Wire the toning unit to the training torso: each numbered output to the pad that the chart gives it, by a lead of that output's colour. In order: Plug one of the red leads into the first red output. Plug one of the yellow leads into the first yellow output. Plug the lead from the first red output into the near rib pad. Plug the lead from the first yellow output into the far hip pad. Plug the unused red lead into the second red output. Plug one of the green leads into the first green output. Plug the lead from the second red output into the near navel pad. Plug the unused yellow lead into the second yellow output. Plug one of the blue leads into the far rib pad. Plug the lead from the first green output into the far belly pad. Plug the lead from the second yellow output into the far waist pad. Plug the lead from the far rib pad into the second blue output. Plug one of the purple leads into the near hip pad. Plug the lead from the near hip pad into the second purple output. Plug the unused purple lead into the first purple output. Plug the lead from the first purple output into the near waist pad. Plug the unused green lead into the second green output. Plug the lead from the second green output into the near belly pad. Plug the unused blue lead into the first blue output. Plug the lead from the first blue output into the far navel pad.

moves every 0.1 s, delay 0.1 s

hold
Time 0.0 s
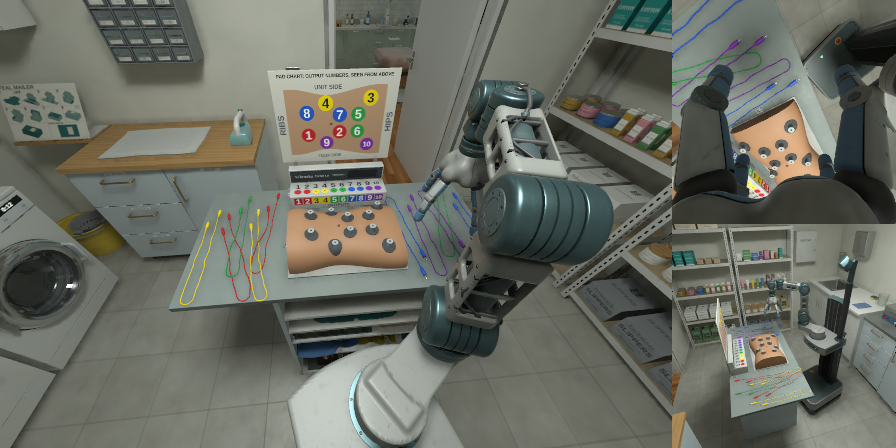C545 R574605371500600500407500462160t500407658i593500658m500593658r407500658e558549301

Ri503500499r497500499
Ri511500495r489500495
Ri518500490r482500490
Ri521500487r479500487
hold
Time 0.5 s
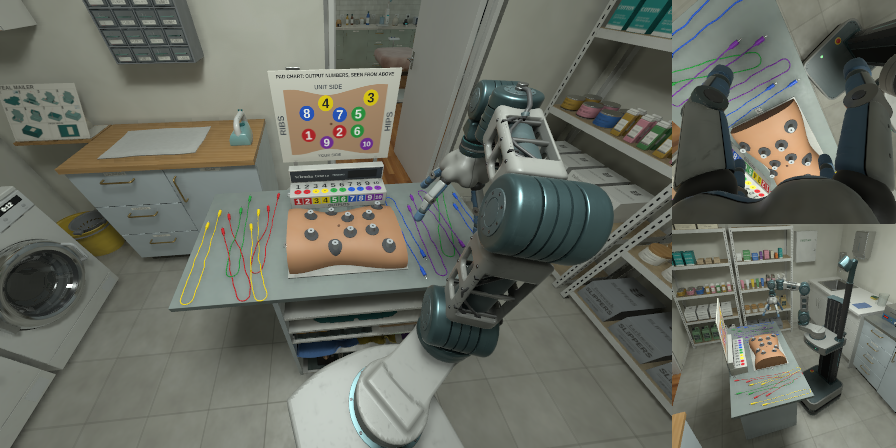C545 R574605371500600500407500462160t500407658i609500649m500593658r391500649e558549301

Ri512500491r488500491
Ri509500493r491500493
Ri507500494r493500494
Rt500501500m500499500
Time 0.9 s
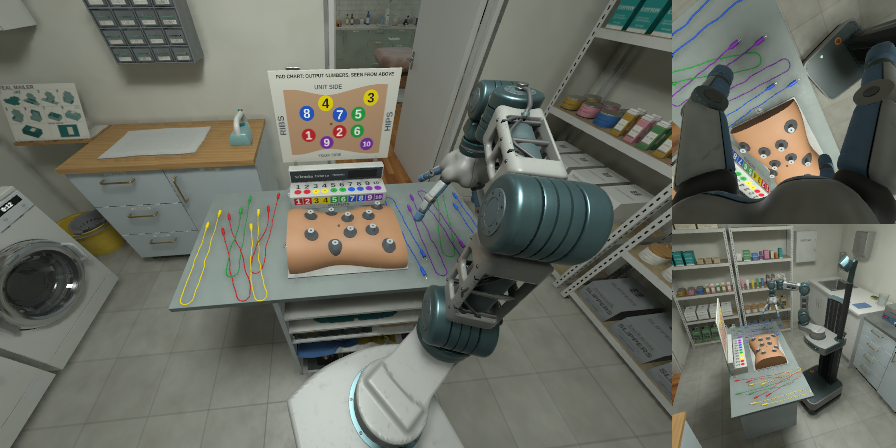C545 R574605371500600500407500462160t500407658i623500639m500593658r377500639e558549301

R490500499500507500500t500512500m500488500
R474501497500517500500
R457501496500528500500t500511499m500489499
R446501495500536500500t500511499m500490499
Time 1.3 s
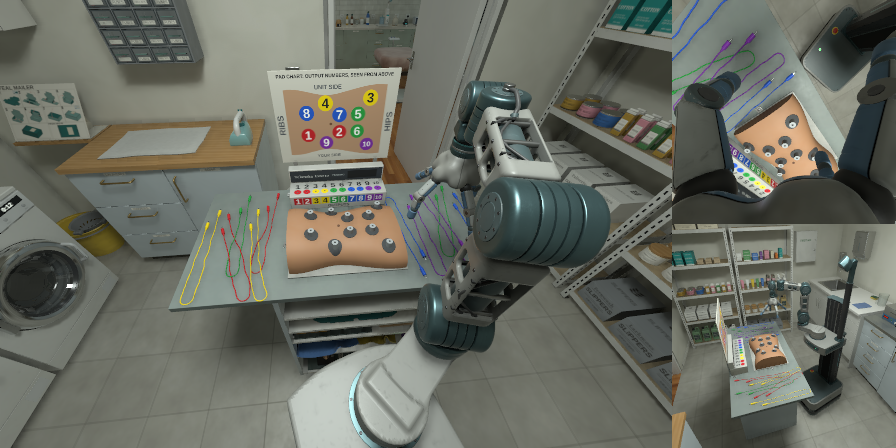C545 R564605370500600500401500485143t500419658i624500638m500581658r376500638e554549299

R441501495500539500500t500512500m500489500
R440501494499540500500t500513500m500488500
R440501494499540500500t500513500m500488500
R440500494500540500500t500512500m500488500
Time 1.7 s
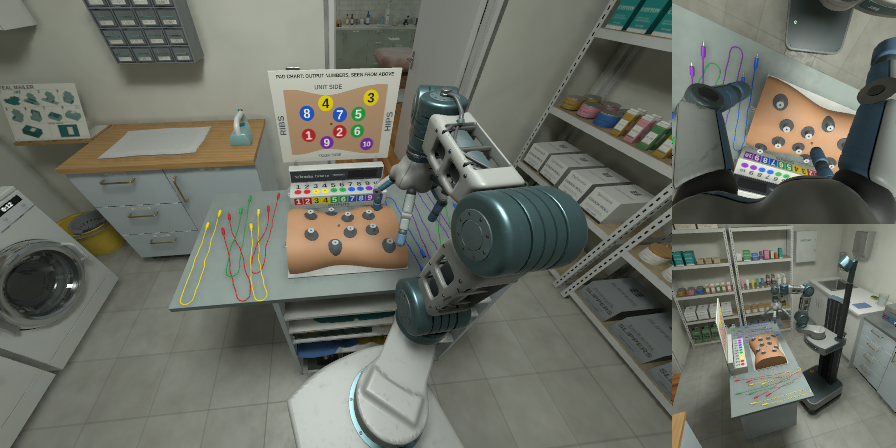C545 R538607368500600500410500543113t500435657i624500638m500568658r376500638e548550298

R441499494500540500500t500512500m500488500
R441500493499540501500t500512500m500488500e469501509
R448500494499535501500t500512500m500488500e461502504
R458500495500528500500t500512500m500488500e465501499
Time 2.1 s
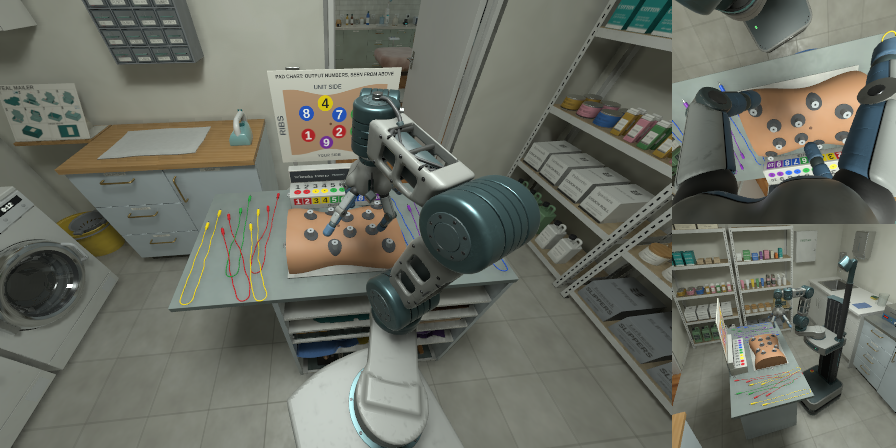C545 R514607365500600500448500586083t500451657i624500638m500554658r376500638e537550301

R475499497500517500500t500512500m500488500e478500498
R491499499t500512500m500488500
R499499500500501500500t500512500m500487500
Rt500512500m500487500
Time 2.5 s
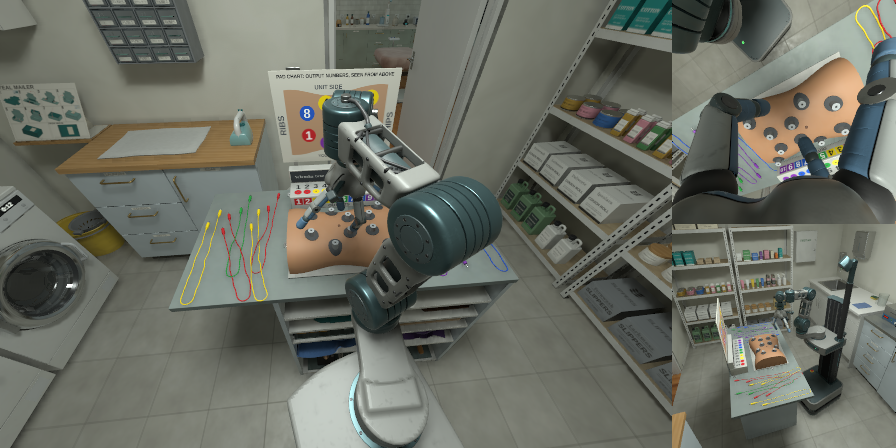C545 R507607364500600500463500593054t500466658i624500638m500539658r376500638e531551301

R500499500t500512500m500487500
Rt500511500m500487500
R500500500t500505500m500488500
Rt500503500m500494500
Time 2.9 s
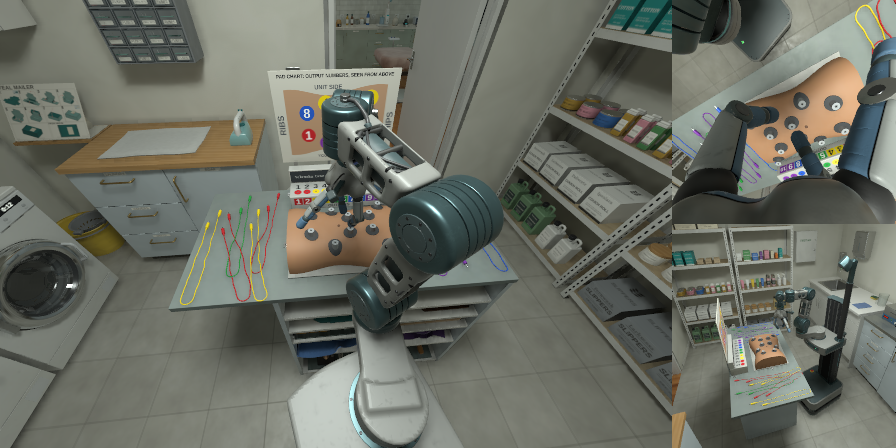C545 R507607364500600500462500593025t500479658i624500638m500524658r376500638e531550301

Rt500502499m500498499
Rt500506498i498500502m500493497r502500502
Rt500501500i500500501m500498500r500500501 B498500503
Rt500499501 B493500510
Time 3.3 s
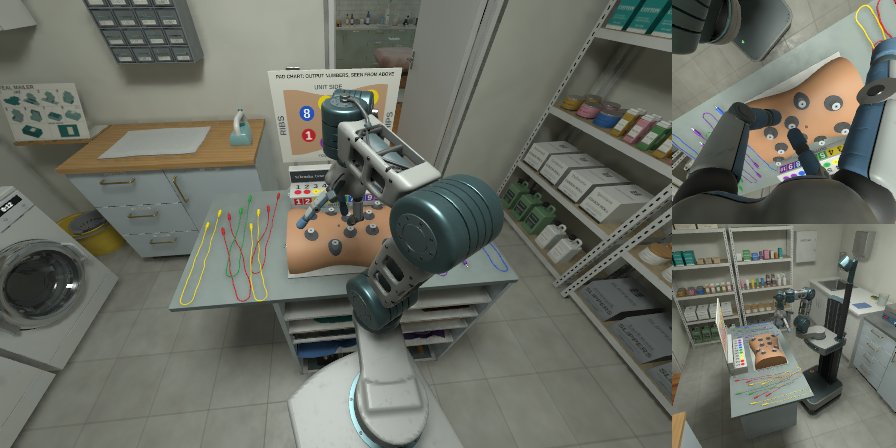C545 R507607364500600500462500593015t500483656i623500639m500518656r377500639e532550301

B487500521
B480499532
R499500499 B474499542
B468499549
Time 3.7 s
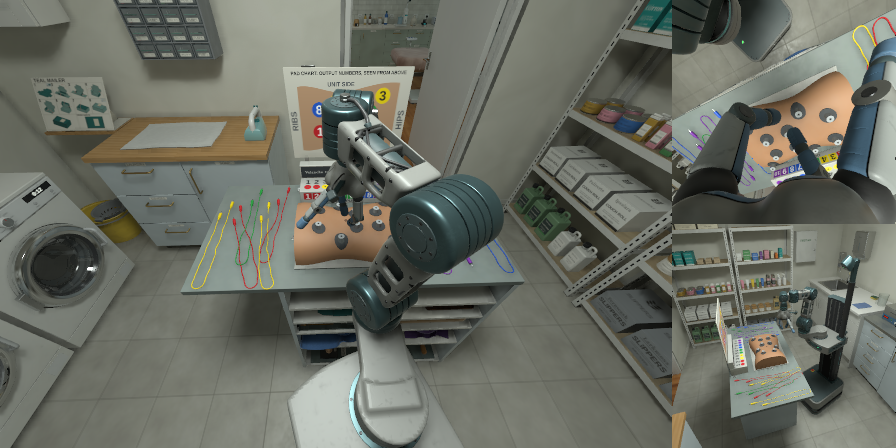C545 R507607364500600500462500593019t500481658i624500638m500519658r376500638e532550301

B463498556
B459498564
B456497568
B453497572
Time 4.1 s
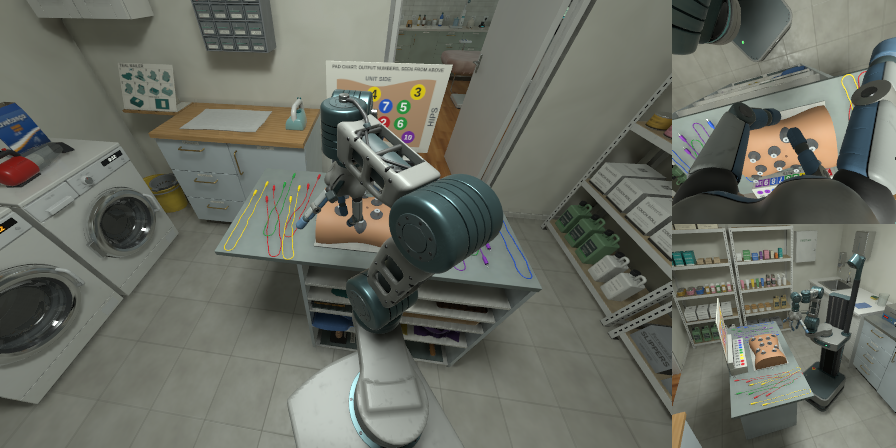C545 R507607364500600500462500593019t500481658i624500638m500519658r376500638e532550302

R500499499 B450496576
R500499499e497501496 B449496577
Re496501496 B449496577
B450496576
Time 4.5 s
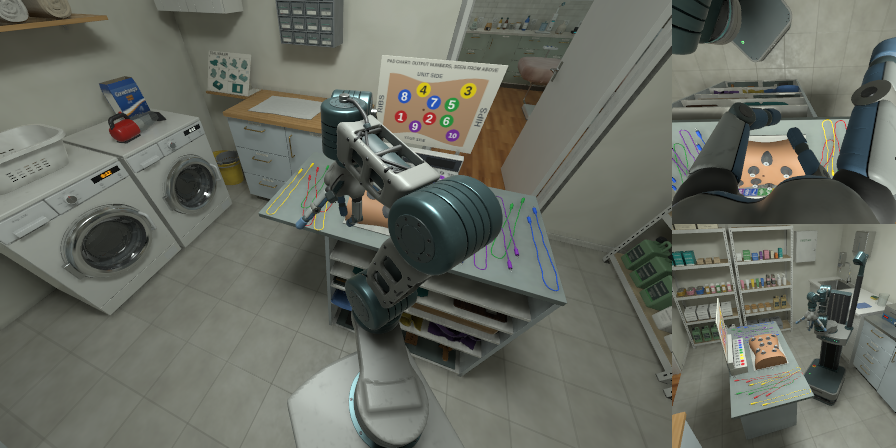C545 R507607364500600500462500593019t500481658i624500638m500519658r376500638e531551301

B451496574
B453497570
B456497564
B461497560
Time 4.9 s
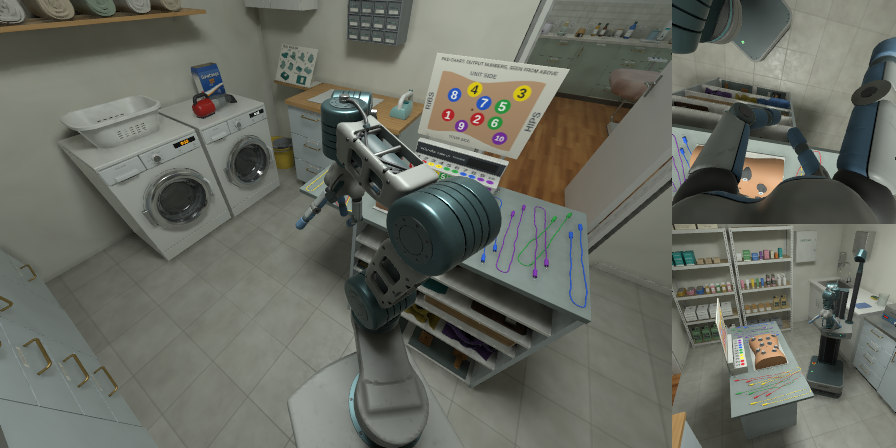C545 R507607364500600500462500593019t500481658i624500638m500519658r376500638e531551301

B465498553
B470498543
R501500501 B476499535
R501500501 B483499527
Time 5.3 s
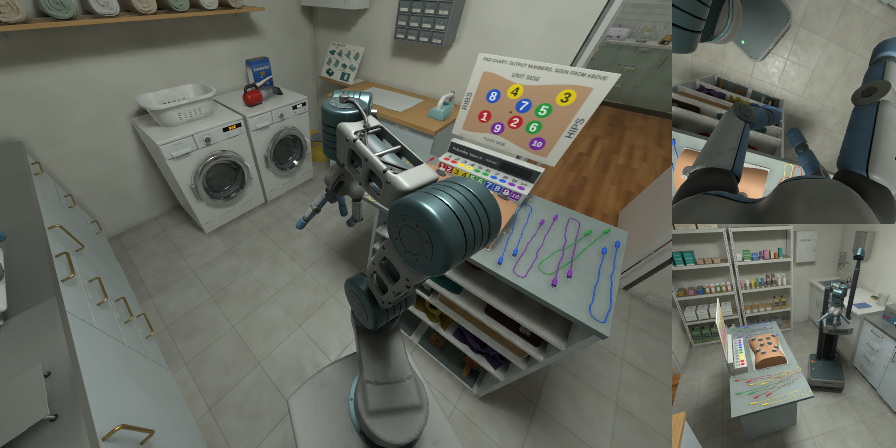C545 R507607365500600500462500593019t500481658i624500638m500519658r376500638e530551301

B489499517
R501500501 B496499508
B504499502
B512499501
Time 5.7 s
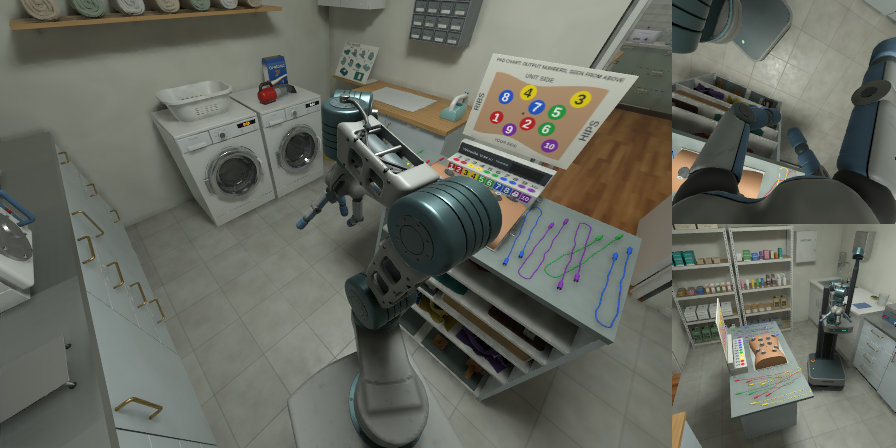C545 R507607365500600500462500593019t500481658i624500638m500519658r376500638e531551301

B522499503
B531499505
B539500507
B546500507
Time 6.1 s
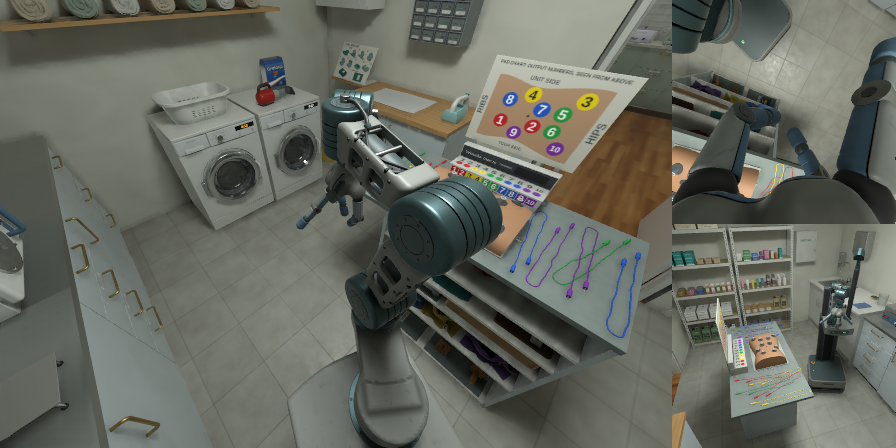C545 R507607364500600500462500593019t500481658i624500638m500519658r376500638e531551301

B553500505
B558500504
B562500504
B566501504
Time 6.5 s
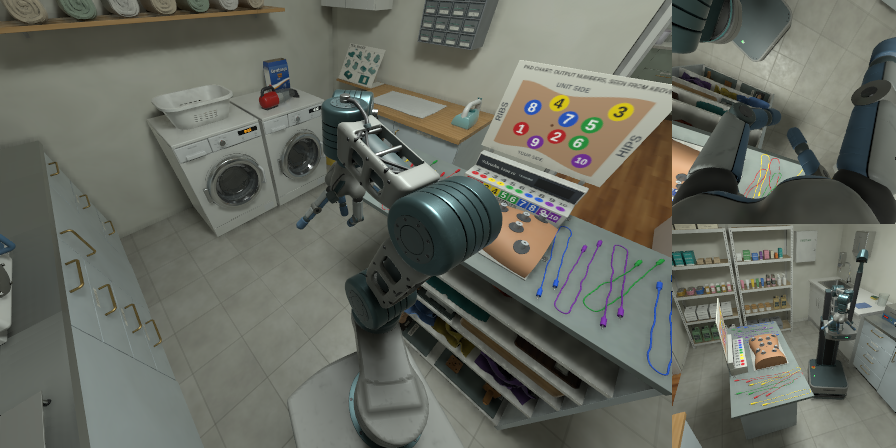C545 R507607364500600500462500593019t500481658i624500638m500519658r376500638e531551301

B568501503
B568501502
B567501501
B565501501
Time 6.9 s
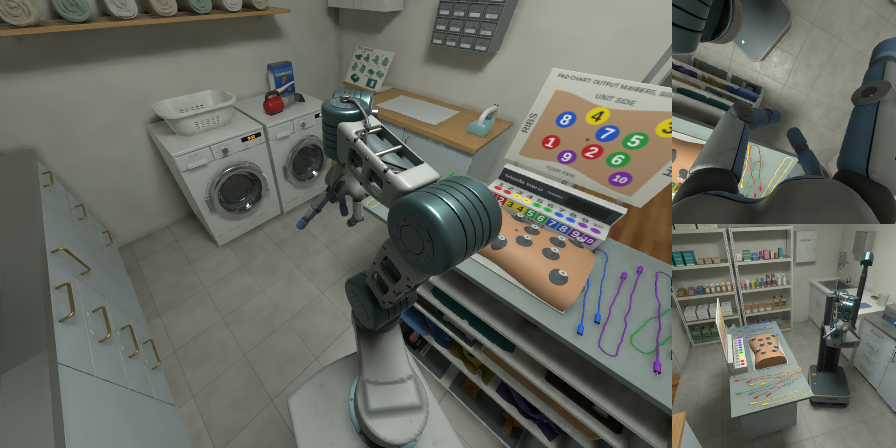C545 R507607364500600500462500593019t500481658i624500638m500519658r376500638e531551301

B561501500
B557501499
B551501499
B544500498
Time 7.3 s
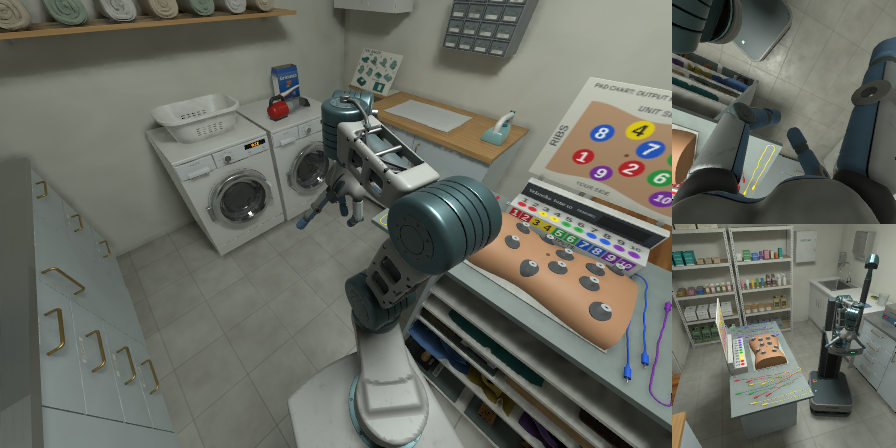C545 R507607364500600500462500593019t500481658i624500638m500519658r376500638e531551301

B537500498
B529500499
B519500500
B510500500
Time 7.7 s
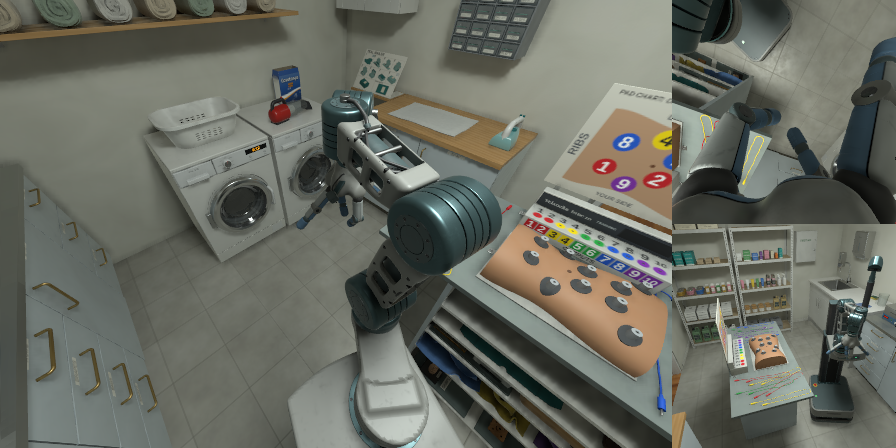C545 R507607364501600500462500593019t500481658i624500638m500519658r376500638e531551300

B503500498
B502500492
B504500483
B507500474
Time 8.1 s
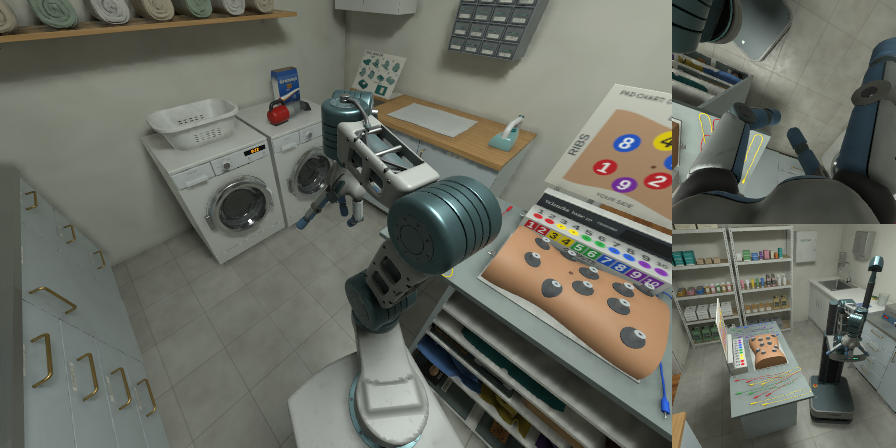C545 R507607365500600500462500593019t500481658i624500638m500519658r376500638e531551301

B509500466
R501500500 B511500459
B513500453
B515500447
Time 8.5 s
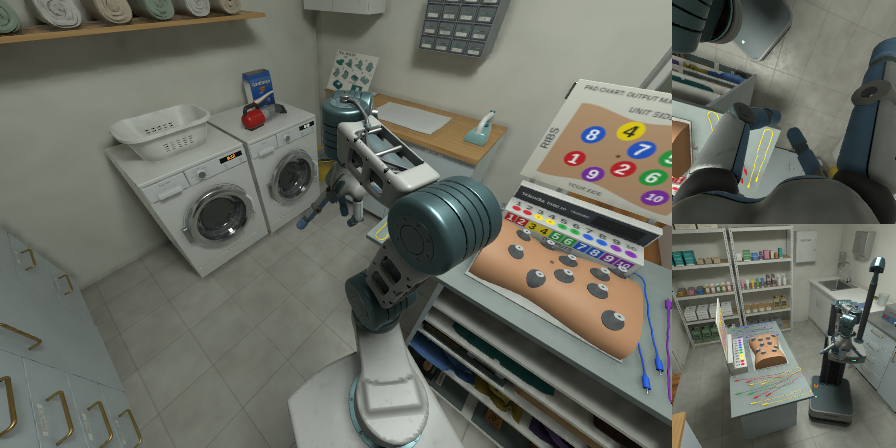C545 R508607365500600500462500593019t500481658i624500638m500519658r376500638e531551301

B517499440
B518499434
R501500501 B519499431
B521499427
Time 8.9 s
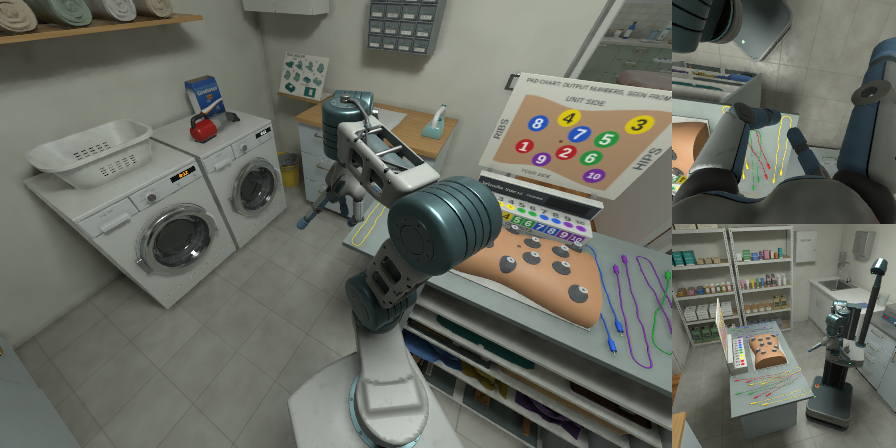C545 R508607365500600500462500593019t500481658i624500638m500519658r376500638e531551301

B522499423
B522499420
B522498418
B523498417
